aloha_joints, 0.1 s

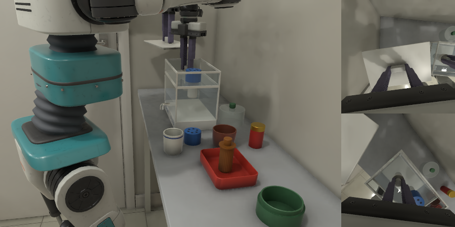R joints 94 2 -93 72 -85 89 -124, 482 42 195, 0 0 -100, 23 -97 0, 20. L joints 112 37 -110 73 -71 90 -160, 553 263 273, 0 0 -100, -23 -97 0, 49. Torso joints 390. Base. Camera -216 -767 420, 57 74 -37, 80 -60 2
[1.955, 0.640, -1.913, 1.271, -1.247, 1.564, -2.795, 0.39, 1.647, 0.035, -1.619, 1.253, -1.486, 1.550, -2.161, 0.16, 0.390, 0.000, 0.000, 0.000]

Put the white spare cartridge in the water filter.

[1.951, 0.633, -1.913, 1.253, -1.245, 1.568, -2.805, 0.31, 1.617, 0.029, -1.640, 1.241, -1.501, 1.525, -2.167, 0.00, 0.389, 0.000, 0.000, 0.000]
